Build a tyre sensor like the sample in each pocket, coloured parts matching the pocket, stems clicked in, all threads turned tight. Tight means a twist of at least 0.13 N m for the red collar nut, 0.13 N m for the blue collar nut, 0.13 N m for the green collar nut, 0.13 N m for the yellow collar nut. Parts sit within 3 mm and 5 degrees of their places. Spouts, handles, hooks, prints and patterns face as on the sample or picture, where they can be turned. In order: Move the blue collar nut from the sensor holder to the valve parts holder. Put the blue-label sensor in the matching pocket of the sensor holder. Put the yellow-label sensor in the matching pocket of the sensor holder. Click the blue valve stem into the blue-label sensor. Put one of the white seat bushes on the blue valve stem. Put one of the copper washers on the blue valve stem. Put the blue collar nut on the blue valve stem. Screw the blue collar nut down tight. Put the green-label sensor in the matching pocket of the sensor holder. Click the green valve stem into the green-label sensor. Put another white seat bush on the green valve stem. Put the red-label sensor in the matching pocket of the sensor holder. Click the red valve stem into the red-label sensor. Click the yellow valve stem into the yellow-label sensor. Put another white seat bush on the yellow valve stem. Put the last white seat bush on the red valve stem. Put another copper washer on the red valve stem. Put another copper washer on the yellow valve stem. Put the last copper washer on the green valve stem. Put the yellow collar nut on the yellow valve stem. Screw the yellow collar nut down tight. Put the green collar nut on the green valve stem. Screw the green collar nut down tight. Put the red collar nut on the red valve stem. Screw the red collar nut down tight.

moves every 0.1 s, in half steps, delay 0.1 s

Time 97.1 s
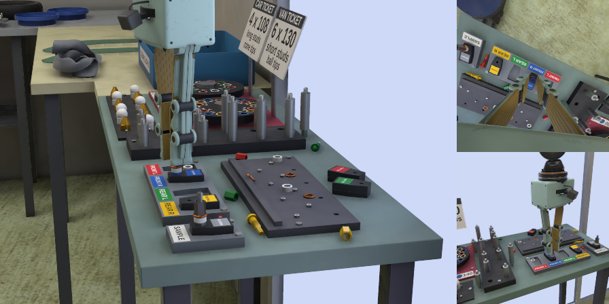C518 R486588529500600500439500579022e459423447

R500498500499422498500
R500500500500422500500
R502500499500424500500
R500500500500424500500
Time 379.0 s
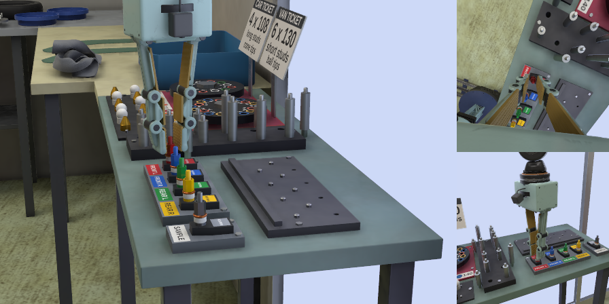C518 R482587544500600500581500558023e457429455

R500500500500424500500
R500500500500422500500
R500500500500422500500
R500500500500422500500
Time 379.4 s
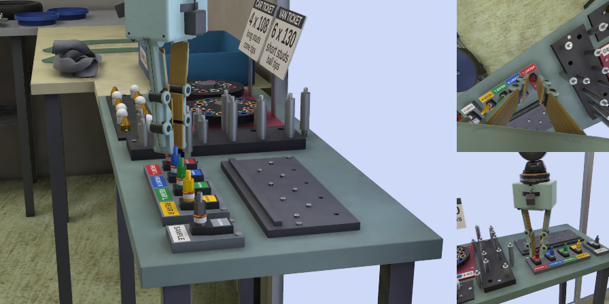C518 R482587544500600500534500594023e457429455

R502500499500422500500
R502500499500424500500
R500500500500424500500
R498500501500424500500
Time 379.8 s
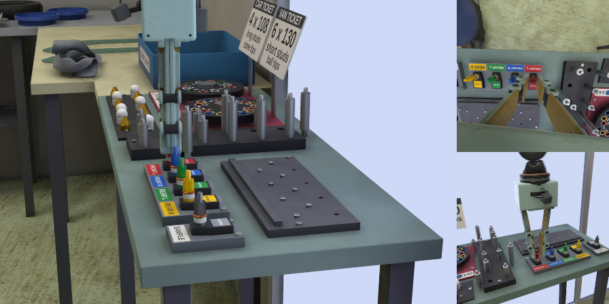C518 R483587544500600500482500598023e458429455

R500500500500422500500
R500498500500422500500
R500498500500424500500
R500500500500424500500
